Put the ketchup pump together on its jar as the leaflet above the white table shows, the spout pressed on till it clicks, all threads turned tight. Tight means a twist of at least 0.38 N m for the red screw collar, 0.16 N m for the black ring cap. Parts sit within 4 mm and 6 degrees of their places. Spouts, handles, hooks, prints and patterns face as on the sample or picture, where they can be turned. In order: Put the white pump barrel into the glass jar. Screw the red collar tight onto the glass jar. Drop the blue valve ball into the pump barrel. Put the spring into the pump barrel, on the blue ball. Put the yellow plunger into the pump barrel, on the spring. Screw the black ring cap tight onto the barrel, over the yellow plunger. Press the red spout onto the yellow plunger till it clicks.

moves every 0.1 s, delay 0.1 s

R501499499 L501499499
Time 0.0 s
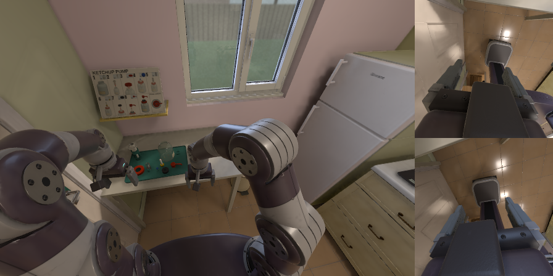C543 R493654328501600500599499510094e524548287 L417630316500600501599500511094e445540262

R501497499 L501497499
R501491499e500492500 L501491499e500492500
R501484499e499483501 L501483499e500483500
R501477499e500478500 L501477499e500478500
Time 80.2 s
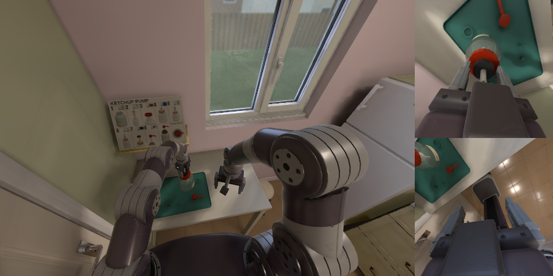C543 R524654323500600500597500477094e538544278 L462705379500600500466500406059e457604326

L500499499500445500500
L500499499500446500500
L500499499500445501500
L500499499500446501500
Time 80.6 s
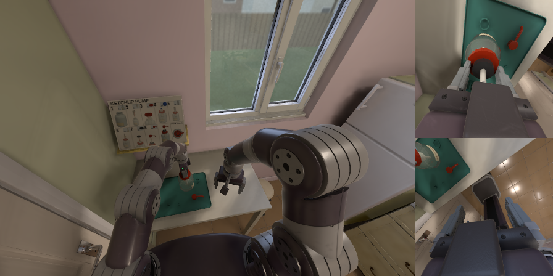C543 R524654323500600500597500477094e538544278 L461705379500600500545500410059e457604326

L500499499500445500500
L500499499500445500500
L500498499500446500500
L500499499500446501500
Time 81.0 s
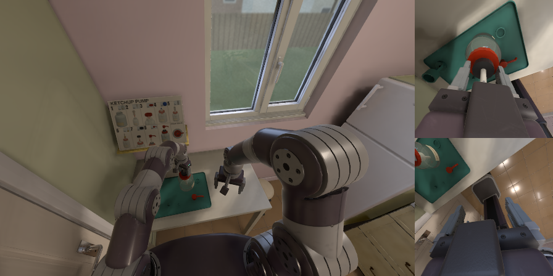C543 R524654323500600500597500477094e538544278 L461705379500600500596500471059e457604326

L500499499500445501500
L500499499501448500500
L500499499501456500500
L500499499500466500500
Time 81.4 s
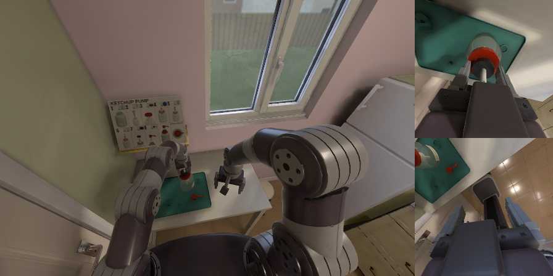C543 R524654323500600500597500477094e538544278 L461705379500600500588500547059e457603326

L500499499500482500500
L500499499500494500500
hold
L500499499500500500460
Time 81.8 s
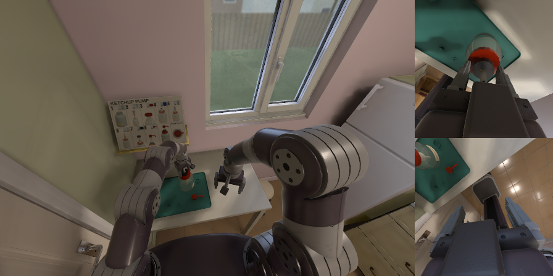C543 R524654323500600500597500477094e538544278 L462705379500600500575500566059e457604326

L500499499500500500460
L500499499500500500460
L500499499500500500490
L500499499500500500490
L500499499500500500490
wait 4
L500500499500506500500
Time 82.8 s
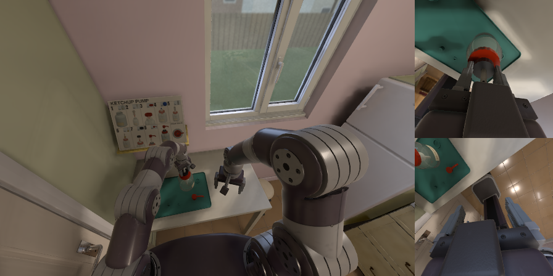C543 R524654323500600500597500477094e538544278 L462705379500600500575500566047e457604326

L500503499500515500500
L500506499500528500500
L500508499500541499500
L500508499500551499500
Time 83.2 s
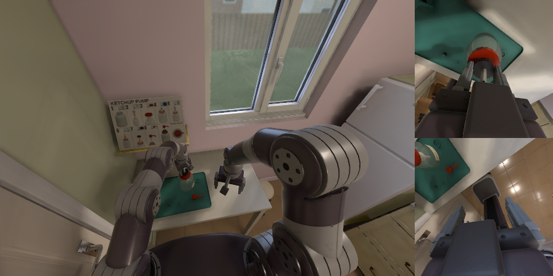C543 R524654323500600500597500477094e538544279 L461705380500600500591500541047e457605327

L500509499500553499500
L500509499500554499500
L500510499500553499500
L500509499500553499500
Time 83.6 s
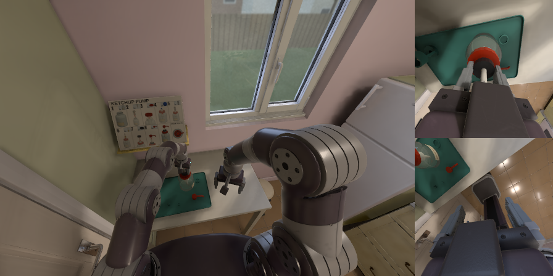C543 R524654323500600500597500477094e538544280 L461706380500600500597500475047e457605327

L500509499499553500500
L500509499499554500500
L500509498499554499500
L501509498499554499500
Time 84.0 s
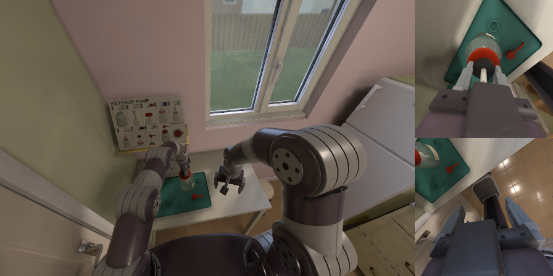C543 R524654323500600500597500477094e538544280 L461706381500600500551500414047e457605327

L501509498499554500500
L501510498499554499500
L500510498499554499500
L500509498500547500500
